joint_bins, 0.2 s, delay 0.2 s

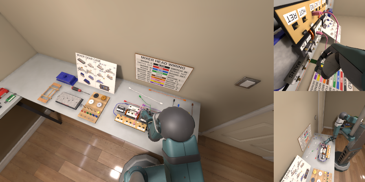R joints -89 59 122 -63 -65, 96 539 129, 56 58 -60, -71 71 2, 0, tips 18 40 107, 19 51 108, 7 45 62. Torso joints 812. Base. Head 82 58. Camera -50 244 929, 7 52 -85, 99 -14 0

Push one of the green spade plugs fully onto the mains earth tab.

128 122 132 130 128 0 127 123 134 127 132 134 128 129 127 128 128 128 128 128 128
